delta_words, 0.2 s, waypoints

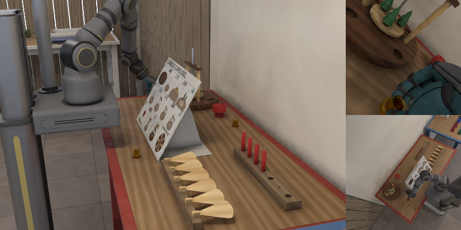R -88 523 1695, 0 100 0, 99 0 12, 13, tips 13 25 104, 20 51 106, 6 50 105. Base. Camera 594, -1 34 94, 100 2 0

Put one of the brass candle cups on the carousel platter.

R right 55 up 16 away 25 cw 8 close 13t502518494i498490496m500494497 B500500500
